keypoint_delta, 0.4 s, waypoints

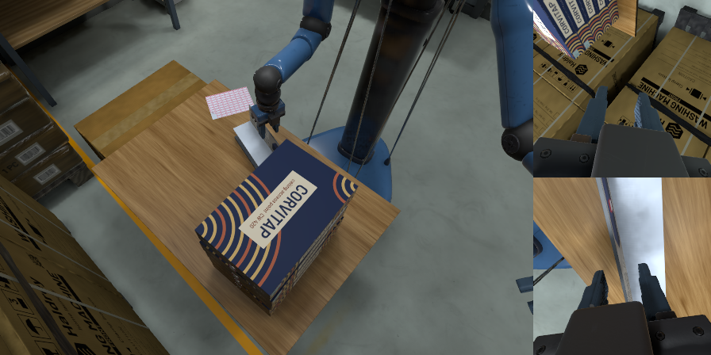R -4 885 692, 1 100 1, -87 1 -50, 40. L 454 615 115, -77 63 -10, 49 49 -72, 36. Base. Camera 1694, -1 86 50, 100 1 0

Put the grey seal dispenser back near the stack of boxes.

R501527500499499500499499500 L500500500500500500500500500 B500500500
